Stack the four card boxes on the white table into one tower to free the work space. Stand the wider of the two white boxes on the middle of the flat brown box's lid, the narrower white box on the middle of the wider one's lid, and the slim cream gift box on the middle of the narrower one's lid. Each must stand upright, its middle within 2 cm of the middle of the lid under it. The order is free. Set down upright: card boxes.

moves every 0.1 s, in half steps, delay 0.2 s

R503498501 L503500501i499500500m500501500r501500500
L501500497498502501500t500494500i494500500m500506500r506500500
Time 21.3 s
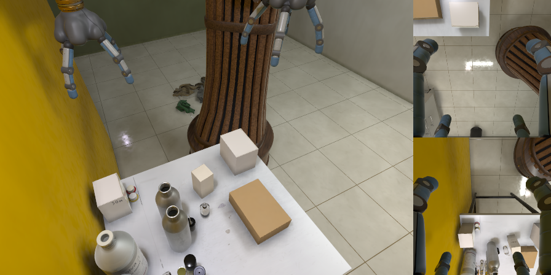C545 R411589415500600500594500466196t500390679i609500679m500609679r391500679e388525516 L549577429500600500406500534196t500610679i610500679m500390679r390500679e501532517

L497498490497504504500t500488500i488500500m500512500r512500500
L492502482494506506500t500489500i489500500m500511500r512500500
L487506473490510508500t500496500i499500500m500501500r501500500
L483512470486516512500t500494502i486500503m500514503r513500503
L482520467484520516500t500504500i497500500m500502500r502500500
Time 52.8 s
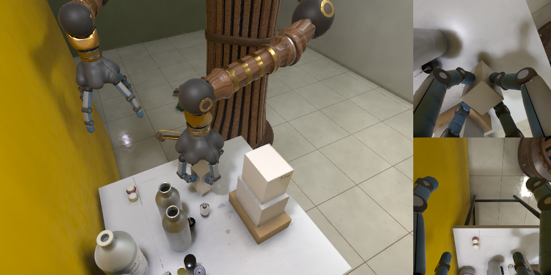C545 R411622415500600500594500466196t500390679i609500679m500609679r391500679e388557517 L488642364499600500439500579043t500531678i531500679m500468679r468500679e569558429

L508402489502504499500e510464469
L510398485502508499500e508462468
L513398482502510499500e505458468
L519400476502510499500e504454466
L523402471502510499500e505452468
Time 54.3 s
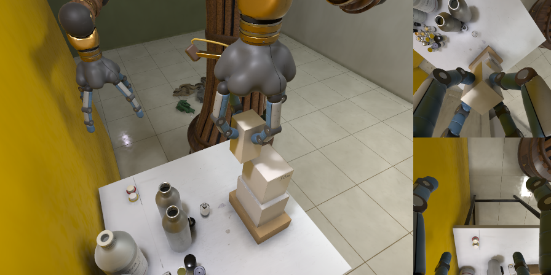C545 R411622414500600500594500466196t500390679i609500679m500609679r391500679e388557517 L519580342500600500455500590043t500531678i531500679m500468679r468500679e593532412

L546504504e535486501
L526510506e522486499
L512508505e510488497
L505504504e500492496
L502500503
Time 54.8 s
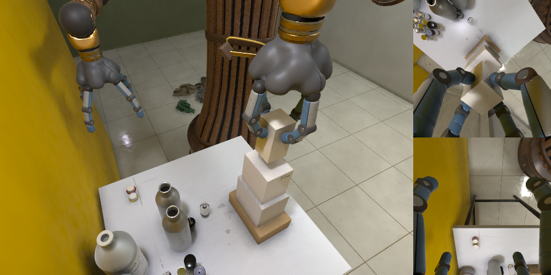C545 R411622414500600500594500466196t500390679i609500679m500609679r391500679e388557517 L529581342500600500455500589043t500531678i531500679m500468679r468500679e605529413

hold
hold
hold
hold
L499498503
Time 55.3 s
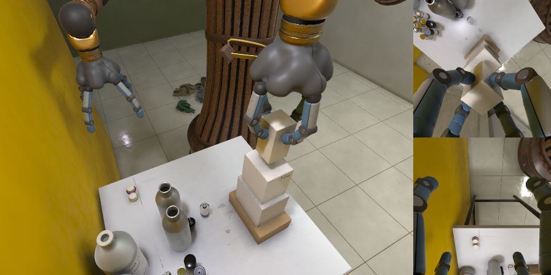C545 R411622414500600500594500466196t500390679i609500679m500609679r391500679e388557517 L529581342500600500455500589043t500531678i531500679m500468679r468500679e605529413

hold
hold
hold
L499506503
L499514503
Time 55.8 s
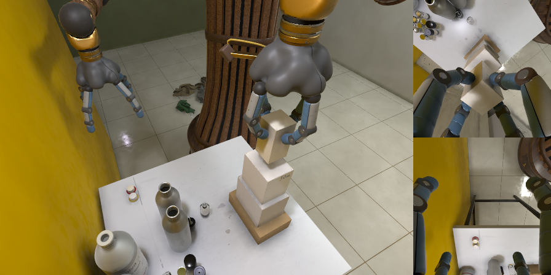C545 R411622414500600500594500466196t500390679i609500679m500609679r391500679e388557517 L529581342500600500455500589043t500531678i531500679m500468679r468500679e605529413

L499520503500498500500
L501524502
L502524503
L502518503
L501510502
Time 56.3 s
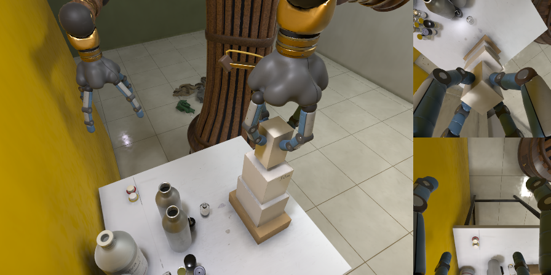C545 R411622414500600500594500466196t500390679i609500679m500609679r391500679e388557517 L529587342500600500454500589043t500531678i531500679m500468679r468500679e604532414

L501504502
hold
hold
Lt500493497i490500496m501511496r511500496
L499496503t500499500i499500500m500501500r501500500
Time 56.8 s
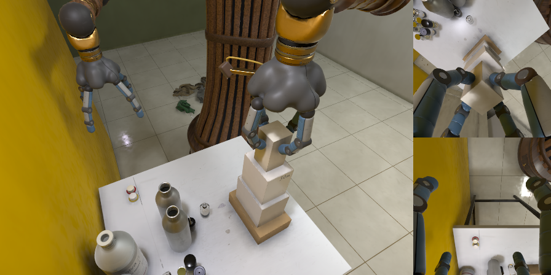C545 R411622415500600500594500466196t500390679i609500679m500609679r391500679e388557517 L529589342500600500454500589043t500531678i531500679m500468679r468500679e604533414

Lt500501500i501500500m500499500r499500500
Lt500501500i501500500m500499500r499500500
Lt500502499i501500499m500499499r498500499
L502496503t500502499i502500499m500498499r498500499
L502490503t500509499i509500499m500491499r491500499
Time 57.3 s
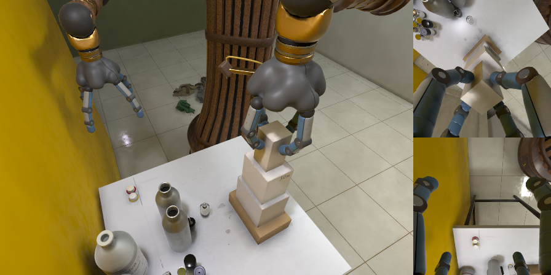C545 R411622414500600500594500466196t500390679i609500679m500609679r391500679e388557517 L529589342500600500454500589049t500534679i534500679m500466680r465500679e604533414

L501480502t500513500i514500500m500487499r487500500
L501464502t500516501i517500501m500483500r483500501
L502448503t500517501i518500501m500483501r483500501e497472486
L502432508t500512500i513500500m500487500r487500500e504458482
L503424514t500507500r493500500e515438478
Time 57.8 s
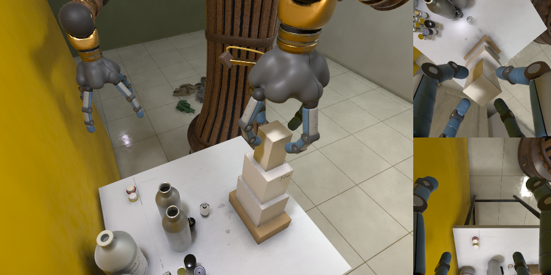C545 R411622414500600500594500466196t500390679i609500679m500609679r391500679e388557517 L529580343500600500454500589091t500555679i554500679m500446679r445500679e605530413

L506430524e528428480
L513442536e539430488
L519458556e549440498
L523470570e557452507
L522482572e551464510
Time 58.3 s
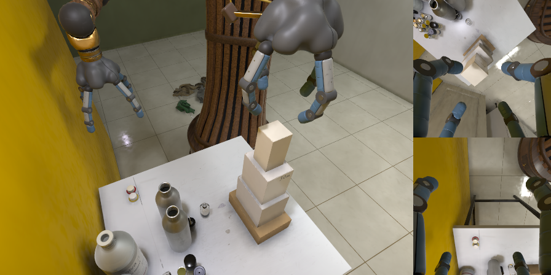C545 R411622414500600500594500466196t500390679i609500679m500609679r391500679e388557517 L531565351500600499455501589100t500559679i559500679m500441679r441500679e616513410

L521492566e544464510
L517496555e533476509
L513498543e521494509
L508500530
L505500518
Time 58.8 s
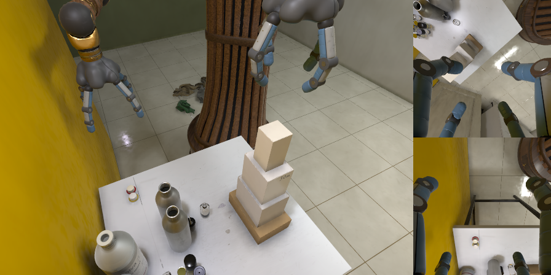C545 R411622415500600500594500466196t500390679i609500679m500609679r391500679e388558516 L536562366500600499455501589100t500559679i559500679m500440679r441500679e629505414

L501498511
hold
hold
hold
hold
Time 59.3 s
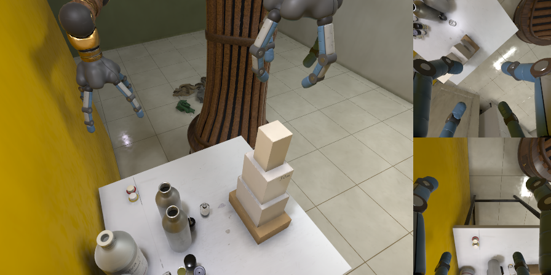C545 R411622414500600500594500466196t500390679i609500679m500609679r391500679e388558516 L537563369500600500454500589100t500559679i559500679m500440679r441500679e630506415

hold
hold
hold
hold
hold
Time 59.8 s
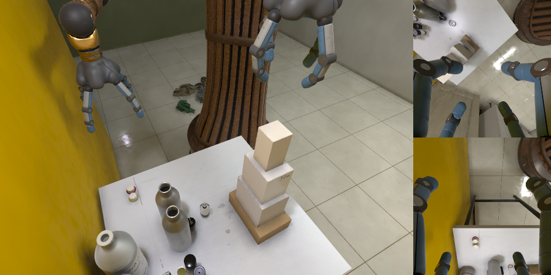C545 R411622414500600500594500466196t500390679i609500679m500609679r391500679e388558516 L537563369500600500454500589100t500559679i559500679m500440679r441500679e630506415

hold
hold
hold
hold
hold
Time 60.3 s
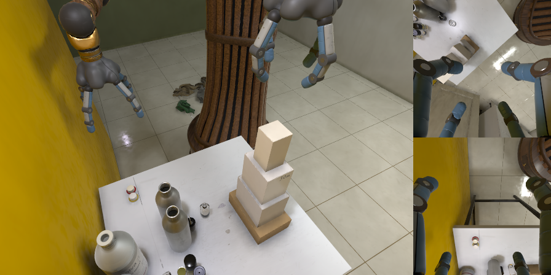C545 R411622414500600500594500466196t500390679i609500679m500609679r391500679e388558516 L537563369500600500454500589100t500559679i559500679m500440679r441500679e630506415

hold
hold
hold
hold
hold
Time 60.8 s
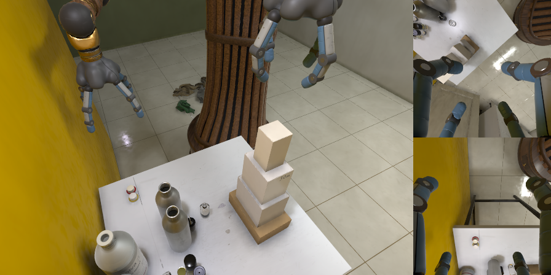C545 R411622414500600500594500466196t500390679i609500679m500609679r391500679e388558516 L537563369500600500454500589100t500559679i559500679m500440679r441500679e630506415

done
